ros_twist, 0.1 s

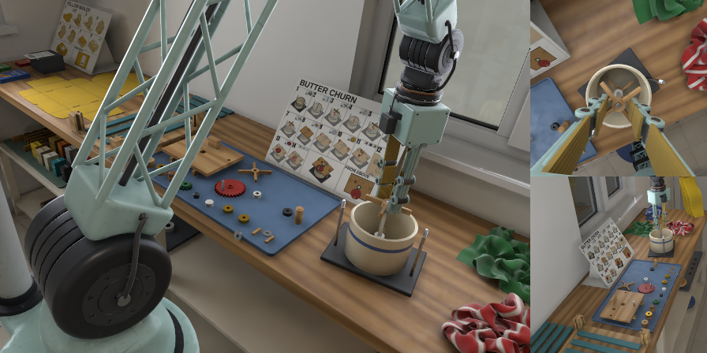R 658 -122 186, 0 0 -100, -58 -81 0, 41. Base. Camera -148 -395 716, 67 53 -53, 65 -76 7

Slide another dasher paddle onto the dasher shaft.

twist: {linear: {x: 0.003, y: 0.000, z: -0.132}, angular: {x: 0.00, y: 0.00, z: 0.00}}
gripper: {position: 0.032}
cmd_vel: {linear: {x: 0.000, y: 0.000}, angular: {z: 0.00}}
